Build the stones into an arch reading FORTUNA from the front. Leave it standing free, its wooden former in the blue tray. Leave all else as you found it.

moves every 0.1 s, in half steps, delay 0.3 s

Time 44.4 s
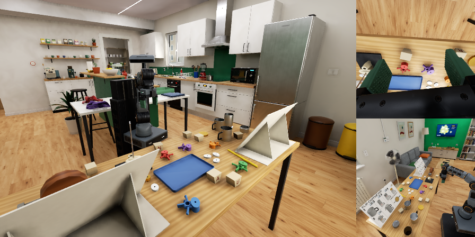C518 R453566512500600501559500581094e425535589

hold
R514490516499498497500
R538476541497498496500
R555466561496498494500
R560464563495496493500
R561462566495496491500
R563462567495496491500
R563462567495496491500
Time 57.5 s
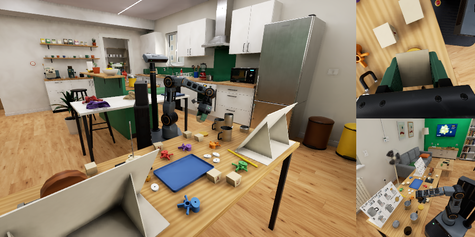C518 R538597537465591480452501588045e480534587

B447496576
B444496579
B444496578
B444496580
B445496578
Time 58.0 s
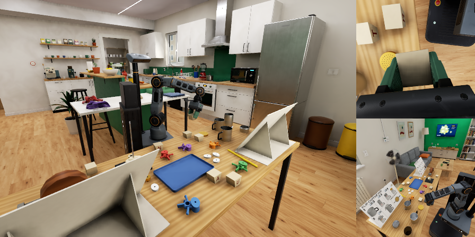C518 R522597550472591471430501571045e453534582

B447496575
B449496572
B452496567
B456497561
B461497554
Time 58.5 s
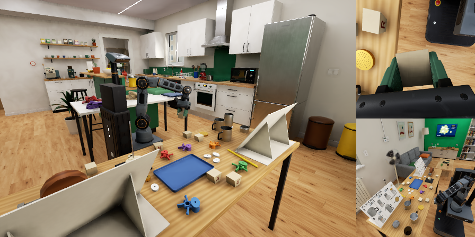C518 R502597559482591464412501547045e426534568

B465498549
B471498540
B477499532
B483499523
R503500499 B489499514
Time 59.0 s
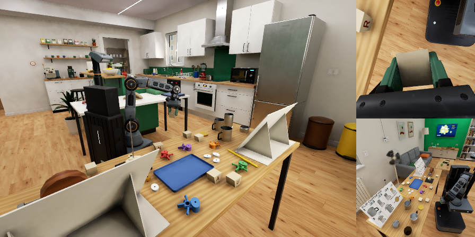C518 R486597561490591461404501527045e411534554

hold
B495499497
B487499488
B476500476
R499498497 B467500463
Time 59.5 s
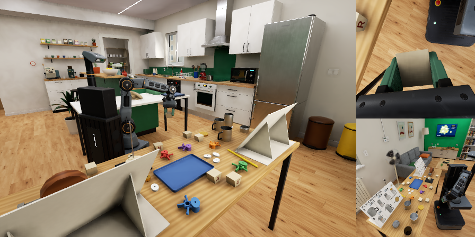C518 R482597560492591460402501521045e408534550

B459501453
B451502444
R499498497 B444503437
B439504432
B436505430
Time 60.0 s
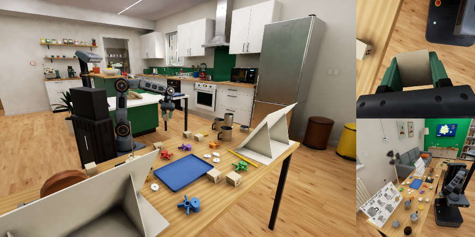C518 R476597536488591461405501531045e400534532

B433505428
B432505430
B433505431
B436505433
B439505438
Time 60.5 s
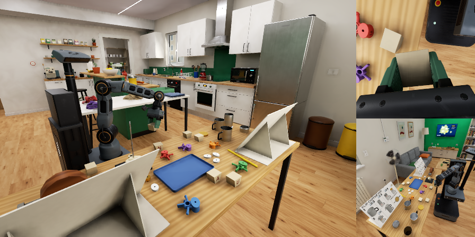C518 R454597486479592466416501554045e379534501

B444504445
B451504453
B458503459
B467502470
R503500504 B476502480
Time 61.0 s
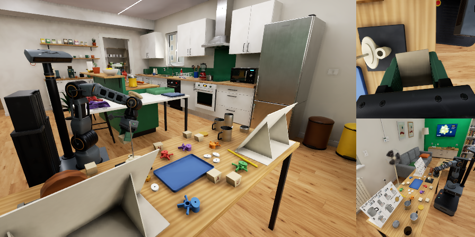C518 R422597446471592472431501573045e354534479

B486502488
hold
hold
hold
hold
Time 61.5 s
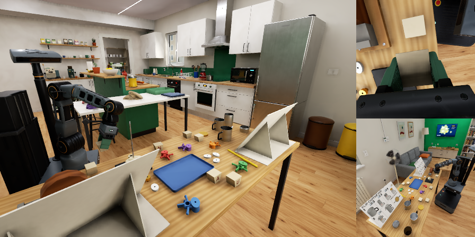C518 R406597433469592475438501579045e343534473

hold
R478510478 B500500500
R452520454
R434528439500498500500
R430530434
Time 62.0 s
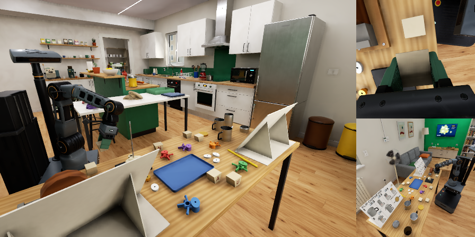C518 R406597432469591474438501579045e343534473

R425532430499498502500
R426532428
R435536437
R445542448499498502500
R465548467
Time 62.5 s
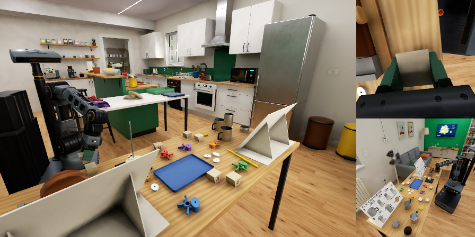C518 R388606415469592475437500578045e338534475

R485544486
R496526496
hold
R500500500
hold
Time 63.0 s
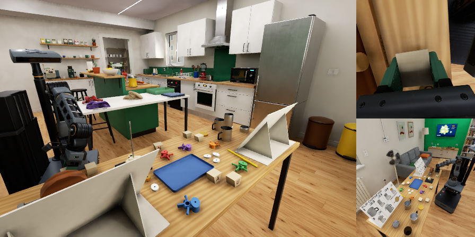C518 R378617405468591474436500577045e341534472

R500502500
R499508502
R499514502
R500518500
R498518499
R498514499
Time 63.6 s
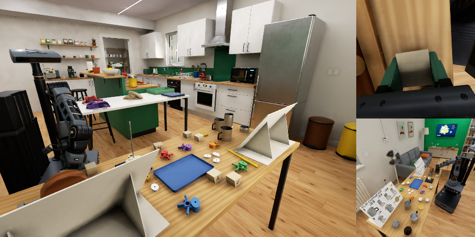C518 R378619405469591474436500577045e341534472

R500510500
hold
hold
R500502500500500500521
hold
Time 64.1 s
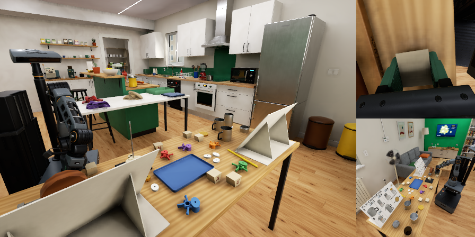C518 R377623405468591474436500577045e342534470

hold
hold
hold
hold
R501496503
R508476506
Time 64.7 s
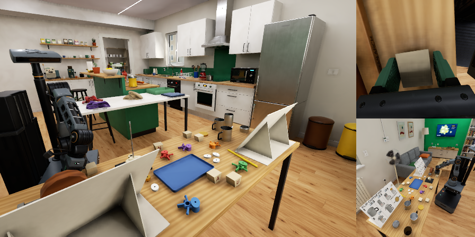C518 R377623405468591474436500577066e342534470

R515452510503496499500
R519436507508482497500
R520428501514466494500
R518428495520456492500
R517430493522450491500
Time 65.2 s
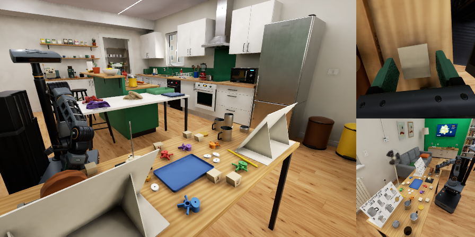C518 R380616406470592474434499575066e339534474

R517432493523450489500
R517430493523450489500
R515430492521448490500
R515432492521448490500
R514438494521454490500
